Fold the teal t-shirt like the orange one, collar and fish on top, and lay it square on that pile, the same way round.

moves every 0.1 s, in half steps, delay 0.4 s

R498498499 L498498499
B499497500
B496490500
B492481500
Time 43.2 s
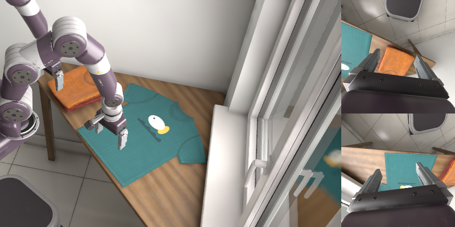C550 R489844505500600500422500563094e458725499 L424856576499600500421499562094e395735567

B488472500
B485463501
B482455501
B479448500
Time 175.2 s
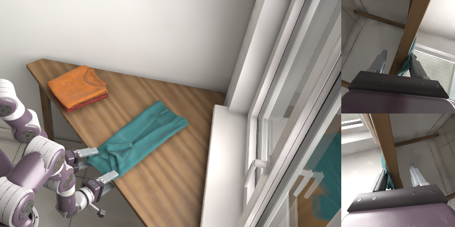C550 R494906503567525570483597483060e450824452 L472907528585524547517403518061e418825498

hold
L498498499500500500500
L498500499
R498500499
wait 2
B499500500
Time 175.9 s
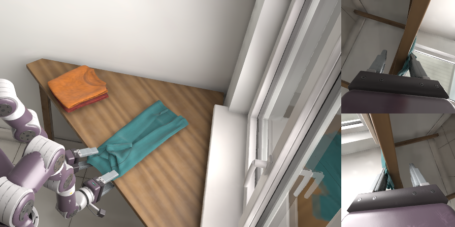C550 R494906503567525570482597482060e450824452 L472907528585523547517403518061e418825498

B491500500
B481500500
R496498494 B476500500
B483500500
hold
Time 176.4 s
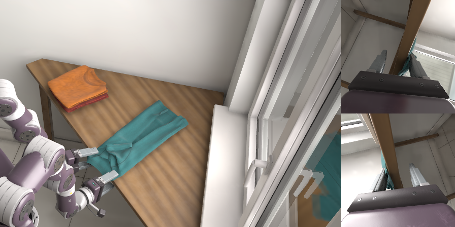C550 R494907503567525570482597483060e449824451 L472907528585523547517403518061e417825497

hold
L507504504
hold
hold
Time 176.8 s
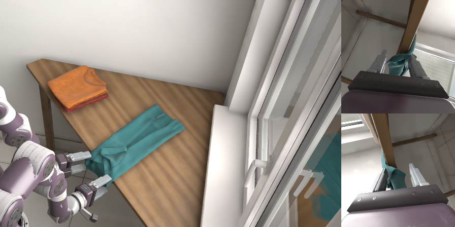C550 R487906497567524570483597483059e444825447 L465906522585523547517403518060e412825493

hold
hold
hold
hold
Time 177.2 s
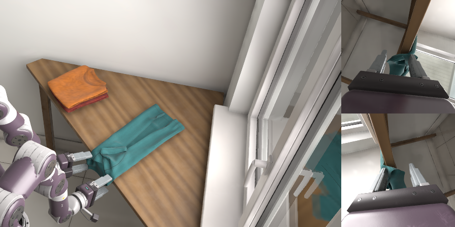C550 R488907498567525570482597482059e444824447 L466907523585524547517403518060e412825493

R498498499500500500519 L498498499500500500518
R500494500 L500496500
R504492501500500500527 L502494501500500500533
R505490504 L504494501
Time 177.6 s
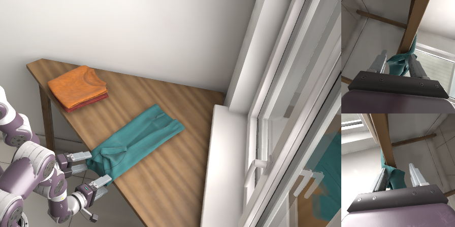C550 R488907498567525570482597482059e444824447 L466907523585524547517403518060e412825493

R506490506 L508494501
R515492511 L514494502
R524496516 L520496504
R529498522 L528498511
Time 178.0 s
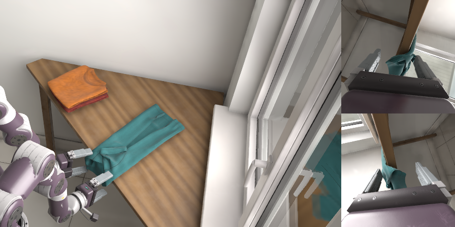C550 R488906499566525570482597482094e444823447 L467906523585524547517403518094e412824493

R531498523 L533498515
R529496522 L532498519
R524494518 L526498517
R515494511 L517496512
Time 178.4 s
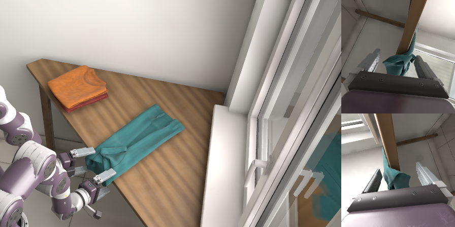C550 R493905502567525570482597482094e447823448 L470906524585524547517403518094e414824493

R509492505 L509494505
hold
L500496500
hold
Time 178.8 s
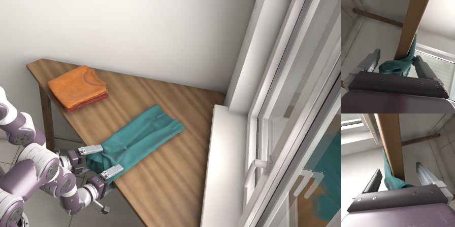C550 R498904506567525570482597482094e449824448 L477906528585524547517403518094e415825495

hold
hold
hold
hold
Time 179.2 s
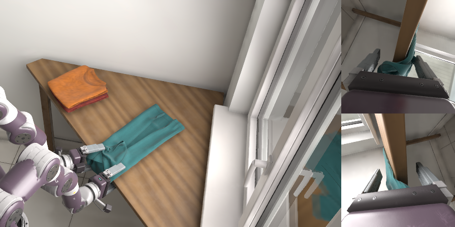C550 R499904507566525570482597482094e450823448 L478905528585524547517403518094e415824495

R495494496500500500496 L497494497500500500497
R490492492500500500490 L493488496500500500490
R483490486 L488486492
R480492483500500500494 L485486489500500500493
R480492485 L483486486501500498494
R482492486501500498492 L485486487501500498491
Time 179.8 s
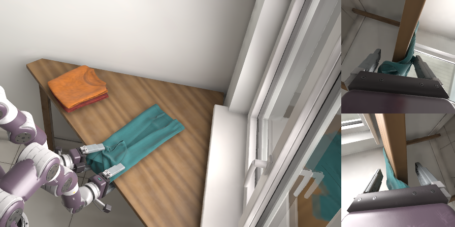C550 R499903506566525570482597482084e450823448 L478905528585524547517403518084e415824495

R482490486 L487488489
R482490486500500500488 L489488490500500500488
R485488489 L490486491
R487488489500500500487 L494486494500500500488
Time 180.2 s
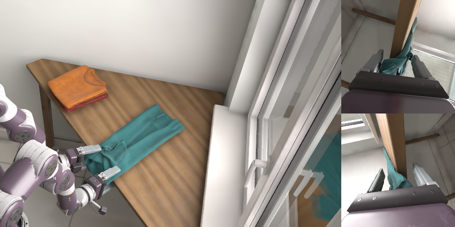C550 R494901503567525570482597482070e448820448 L474902525585524547517403518068e415820494

R490488492 L495488496
R493486496503500499489 L495490496500500500490
R495488496 L499488497
R499490497500500500500 L499490497
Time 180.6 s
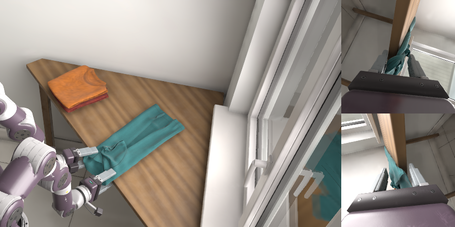C550 R491899500566526570482597482045e446817449 L472899524585524547517403518044e416817493

hold
hold
R498498499
hold
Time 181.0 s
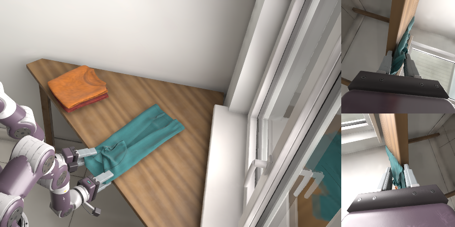C550 R490897500566525570482597482034e446815449 L472897523585524547517403518034e416815493

R498498499500500500492 L498498499500500500492
R500500500 L498500499
R502502501500500500488 L497502501503500499492
R501502498 L498502499
R499502497500500500492 L499502497500500500492
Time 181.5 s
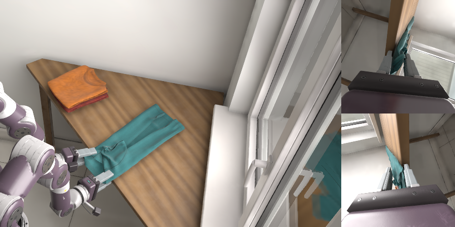C550 R490897500566525570482597482030e446815449 L472897523585524547517403518026e416815493

R497504497 L497504497
R497504497500500500495 L497506497500500500495
R496504499500500500495 L496504499500500500495
R498504499 L498502499
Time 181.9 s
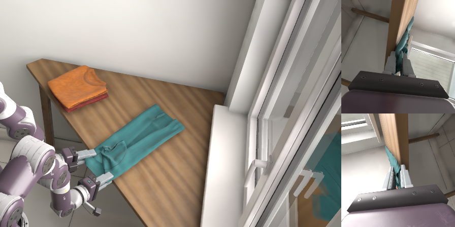C550 R490898500566525570482597482009e446815449 L472898524585523547517403518010e416816493

hold
hold
hold
hold
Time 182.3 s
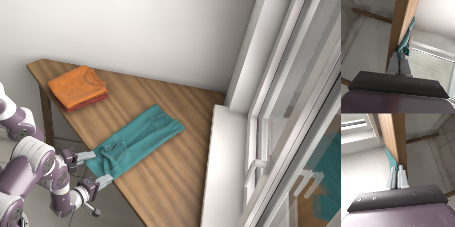C550 R490899499566525570482597482007e446816449 L471899523585524547517403518008e416817493

hold
hold
hold
hold
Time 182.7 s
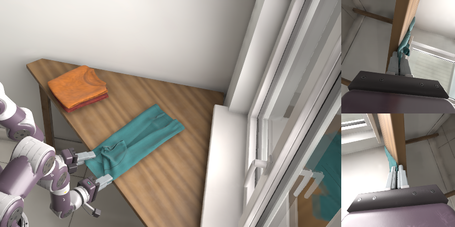C550 R490899499566525570482597482007e446817448 L471899523585524547517403518008e416817493

hold
hold
hold
hold
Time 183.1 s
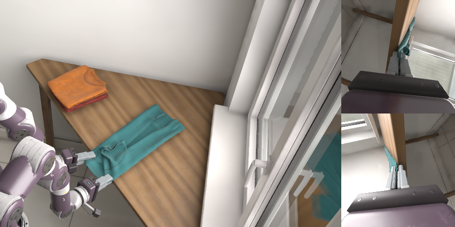C550 R490899499566525570482597482006e446817449 L471899523585524547517403518008e416817493

hold
hold
hold
hold
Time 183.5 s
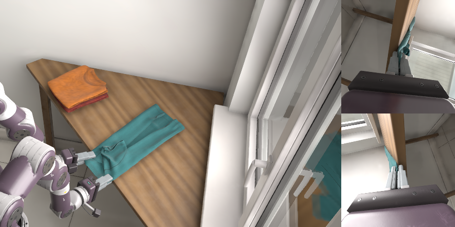C550 R490899499566525570482597482007e446817449 L471899523585524547517403518008e416817493

hold
hold
hold
hold
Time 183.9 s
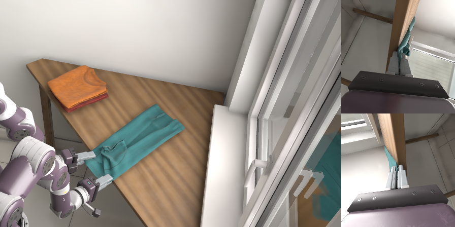C550 R490899499566525570482597482007e446817448 L471899523585524547517403518008e416817493

hold
hold
hold
hold
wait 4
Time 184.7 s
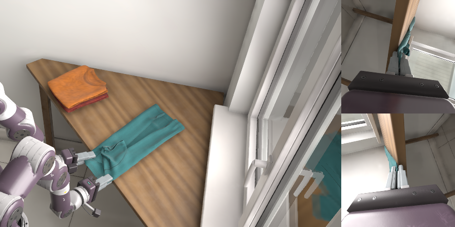C550 R490899499566525570482597482007e446817448 L471899523585524547517403518008e416817493

hold
hold
hold
hold
hold
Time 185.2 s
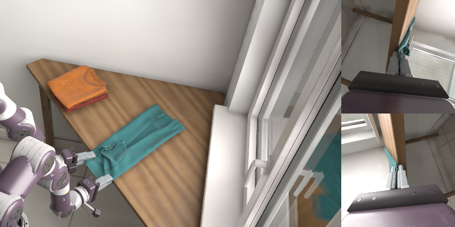C550 R490899499566525570482597482007e446817448 L471899523585524547517403518008e416817493

hold
hold
hold
hold
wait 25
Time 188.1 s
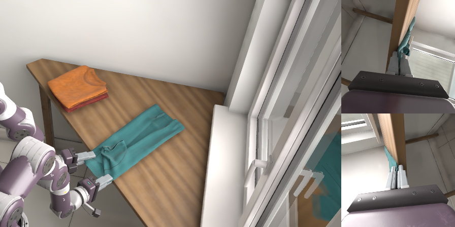C550 R490899499566525570482597482007e446817448 L471899523585524547517403518008e416817493

hold
hold
hold
hold
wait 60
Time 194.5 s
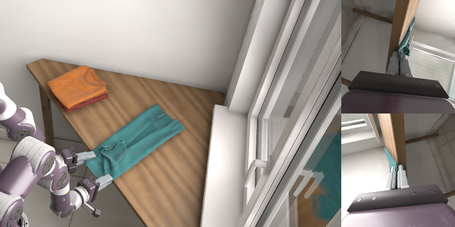C550 R490899499566525570482597482007e446817448 L471899523585524547517403518008e416817493

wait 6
R498492499499500502500 L498492499497500501500
R496484499497498503500 L498484499496502505500
R496476501494498504500 L498478499494502506500
R496474501494498506500 L496476501494502506500
R494470500493498508500 L495474503491502508500
R494468500491496510500 L495470503491502508500
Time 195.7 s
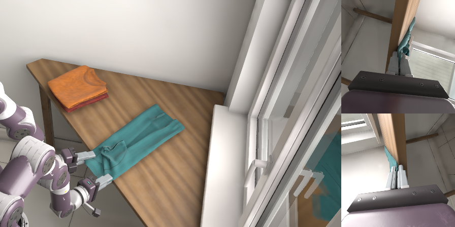C550 R490898499566527570481596481007e446814449 L471898523585526546519404519008e416814494

R492466504490496511500 L492468504491502510500
R492464504490496511500 L494466504490502511500
R490462505490494511500 L492466504487502513500
R488462505489494515500 L492464506487500513500
